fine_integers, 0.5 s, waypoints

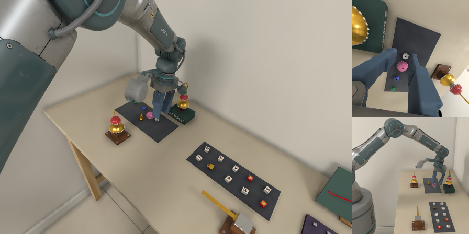R 630 97 44, -18 3 -98, -97 15 19, 33. Camera 192 -191 503, 67 32 -66, 51 -86 10
63034,9722,4388,19560,-22903,-2167,3299

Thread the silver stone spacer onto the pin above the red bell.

62233,9845,1477,19594,-22937,-2259,2607
